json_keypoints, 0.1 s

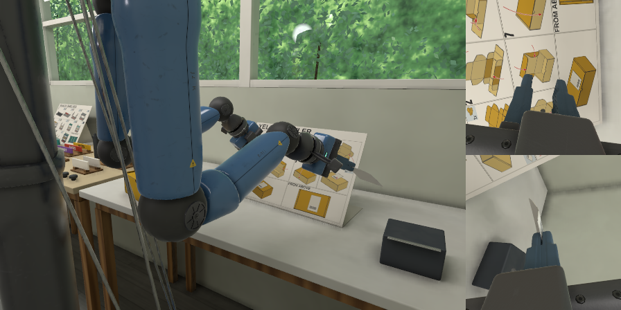R 578 -91 209, 93 -3 -38, 38 -1 93, 0. L 516 210 179, 71 0 -71, -71 3 -71, 28. Base. Camera -19 -611 405, 44 87 -23, 89 -45 1
{"right": {"points": [466.3, -87.8, 254.2, 573.7, -90.8, 199.7, 581.3, -91.1, 218.4]}, "left": {"points": [431.4, 210.4, 264.1, 499.2, 210.7, 162.2, 533.1, 209.1, 196.1]}, "base": [0.0, 0.0, 0.000]}

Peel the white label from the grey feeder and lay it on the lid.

{"right": {"points": [463.1, -85.2, 256.0, 570.6, -88.2, 202.0, 578.1, -88.5, 220.7]}, "left": {"points": [428.0, 213.1, 265.0, 496.1, 213.1, 163.3, 530.0, 211.6, 197.4]}, "base": [-19.6, 13.5, 0.016]}
